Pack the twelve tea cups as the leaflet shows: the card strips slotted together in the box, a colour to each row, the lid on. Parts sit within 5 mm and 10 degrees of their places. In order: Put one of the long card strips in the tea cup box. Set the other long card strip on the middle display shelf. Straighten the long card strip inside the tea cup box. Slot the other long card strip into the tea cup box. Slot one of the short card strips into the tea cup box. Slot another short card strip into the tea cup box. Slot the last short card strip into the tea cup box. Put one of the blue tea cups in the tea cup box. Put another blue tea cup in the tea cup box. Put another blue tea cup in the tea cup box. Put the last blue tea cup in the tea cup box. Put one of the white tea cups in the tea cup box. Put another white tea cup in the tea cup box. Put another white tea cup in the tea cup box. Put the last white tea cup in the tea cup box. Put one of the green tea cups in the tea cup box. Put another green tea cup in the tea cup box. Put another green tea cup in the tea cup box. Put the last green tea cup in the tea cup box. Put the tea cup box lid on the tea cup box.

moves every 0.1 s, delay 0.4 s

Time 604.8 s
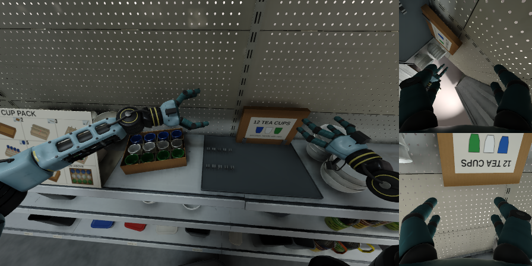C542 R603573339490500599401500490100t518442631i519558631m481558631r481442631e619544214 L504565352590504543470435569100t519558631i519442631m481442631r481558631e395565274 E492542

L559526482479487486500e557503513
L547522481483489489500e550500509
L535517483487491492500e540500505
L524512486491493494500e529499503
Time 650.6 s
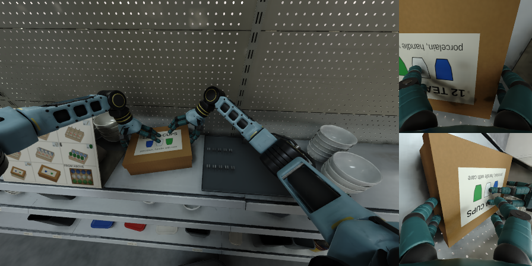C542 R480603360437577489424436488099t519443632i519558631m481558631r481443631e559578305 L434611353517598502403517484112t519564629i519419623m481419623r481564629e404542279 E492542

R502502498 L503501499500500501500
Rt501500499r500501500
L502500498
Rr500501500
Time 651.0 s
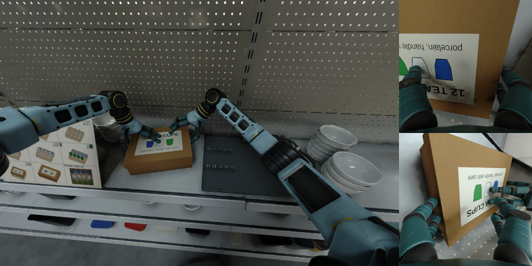C542 R480604360436576489425435489099t518443632i519558631m481558631r481443632e560579305 L434611353516599502402516485112t519563629i519419623m481419623r481563629e404542279 E492542

Rr500501500
Rt500500501r500501500
Rr500501500
hold
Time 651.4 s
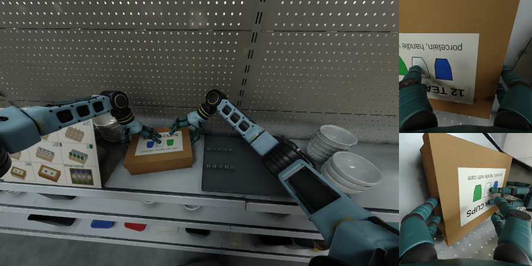C542 R480605360435575489426434489099t518443631i519558631m481558631r481443631e560580305 L434612353515599502402515484112t519563629i519419623m481419623r481563629e404542279 E492542

R502499498
Rr500501501
hold
hold
hold
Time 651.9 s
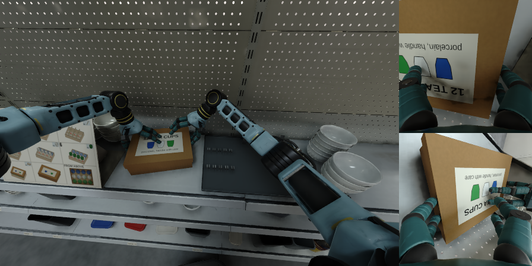C542 R480605360435575489426434489100t519442631i519558631m481558631r481442631e560580305 L434612353515599502402515484112t519562630i519419623m481419623r481563630e404542279 E492542

R500500499500500499500r500501500 L501502499500500499500
R499501499 L500505499500500498500
R498503498500500498500 L500508499500500497500
R498504498500500497500t500500499 L499510499
R498505498501500497500 L500510499
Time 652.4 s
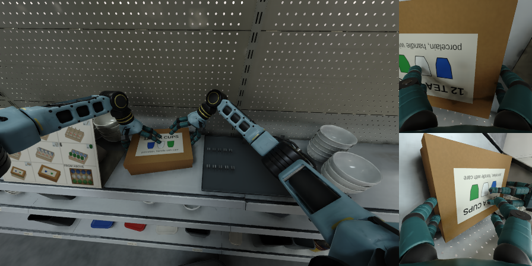C542 R481605360435575489426434489100t519442631i519558631m481558631r481442631e561580305 L434612353515599502402515484112t519562630i519419623m481419623r481562630e404542279 E492542

L500509498500500501500
R500503499 L500508498500500503500
R501501499500500499500t500501501 L500506498500500505500
hold
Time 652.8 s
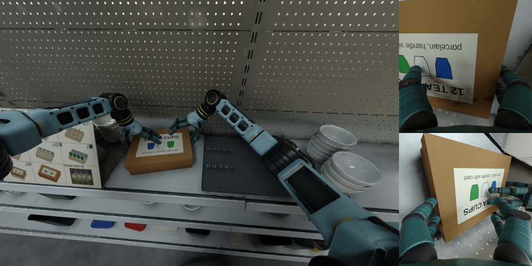C542 R480606360437577489424436489100t519442631i519558631m481558631r481442631e559580305 L434614353517599502403517485112t519562630i519419623m481419623r481562630e404544279 E492542

hold
Lm500501501
hold
hold
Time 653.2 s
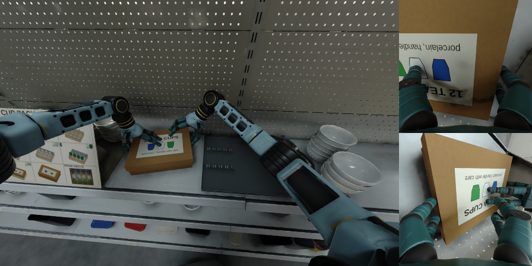C542 R480607360438578490423438488100t519442630i519558631m481558631r481441631e559579305 L434617353515599502402515484112t519561630i519419623m481419623r481561630e404545280 E492542

R504500500500501502500t500492500i500508500m500508500r500493500 L497497499500500503500i500501500m500501500e506496504
R508499501501501503500t500490500r500491500 L494493500500501504500i500501500m500500499r500501500
R510495501500501504500t500493500 L493487500500501502500t500503500i500500501m500501500r500503500
R509488500500500504500t500499500r500497500 L493481499501500499500t500505500i500500501m500500501r500505500
R506479499500500504500 L495474498501500496500t500507500i500506504m500505504r500506500
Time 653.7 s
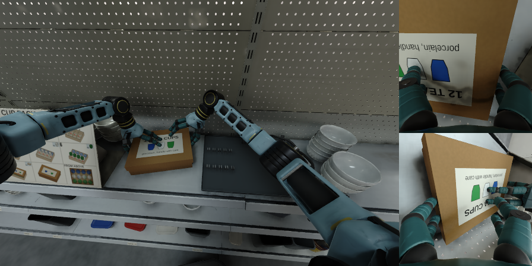C542 R480607360439578490422438488101t519441631i519558631m481558631r481441631e559579305 L433617353514599502402514484112t519560630i519417622m481417622r481560630e404545280 E492542

R506470498500500503500r500501500 L497467496501500495500t500504501i500511506m500510507
R511461494 L505459493t500501501i500512507m500513507r500501501
R518455489 L515454488i500510505m500511505e499479493
R523452485 L522452485500500499500t500499500i500507503e501476493
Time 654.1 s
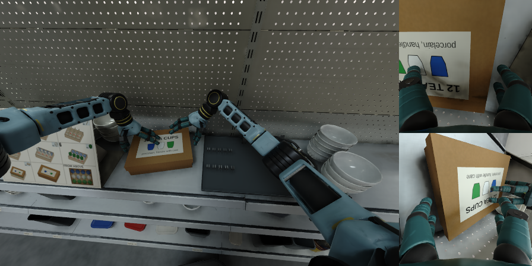C542 R482605360436576490425435489112t519433631i519566631m481566631r481433631e561580304 L431613353513599502402513485112t519564630i519417623m481417622r481564630e404543279 E492542

R525453484 L524454484i500505501m500504501e503477494
R522461485 L521461485i500503501m500502501
R516470488 L516469488
R510481493 L510481492m500501501
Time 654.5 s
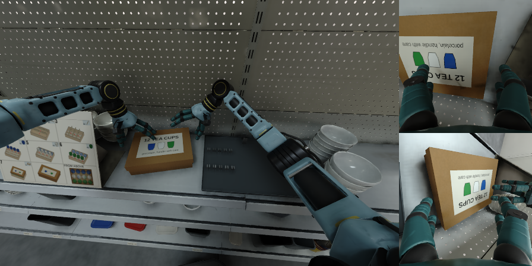C542 R486593359434575490426434489112t519434631i519566631m481566631r481434631e564578305 L433601351517599503403517485112t519567631i519430630m481430630r481567631e402538276 E492542

L505490496
Lm500501500
hold
hold
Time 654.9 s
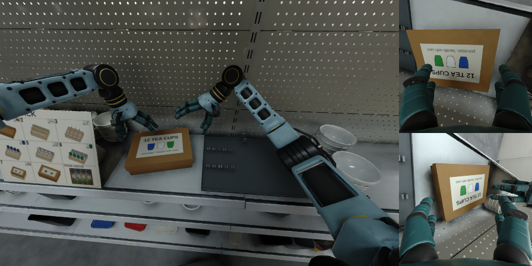C542 R492581355434575491426433489112t519434631i519566631m481566631r481434631e569575306 L439589347517599503403517485112t519566631i519433631m481433631r481566631e401532274 E492542

hold
hold
L501500498
L502500499
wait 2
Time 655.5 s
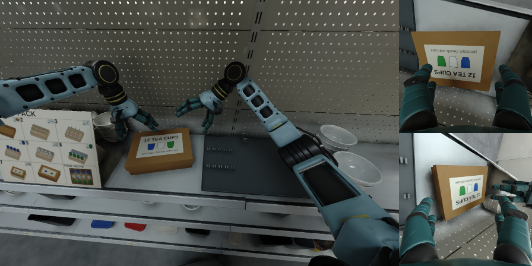C542 R493580355434575490426433489112t519434631i519566631m481566631r481434631e570574306 L440587347517599503403517485112t519566631i519434631m481434631r481566631e402531274 E492542

hold
L500499498
hold
hold
hold
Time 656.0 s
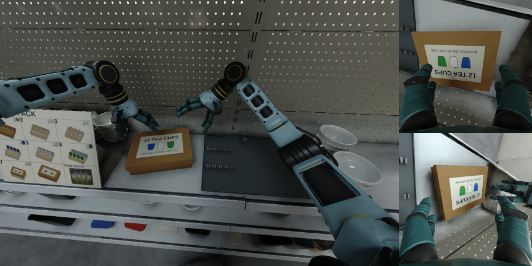C542 R493580355434575490426433489112t519434631i519566631m481566631r481434631e570574306 L440587347517599503403517485112t519566631i519434631m481434631r481566631e402531274 E492542

hold
hold
hold
hold
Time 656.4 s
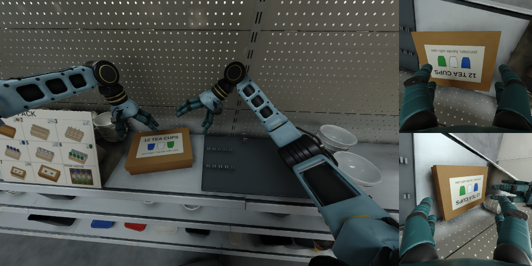C542 R493580355434575490426433489112t519434631i519566631m481566631r481434631e570574306 L440587347517599503403517485112t519566631i519434631m481434631r481566631e402531274 E492542

hold
hold
hold
hold
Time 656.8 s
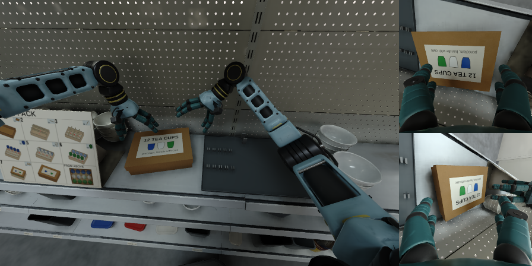C542 R493580355434575490426433489112t519434631i519566631m481566631r481434631e570574306 L440587347517599503403517485112t519566631i519434631m481434631r481566631e402531274 E492542

done
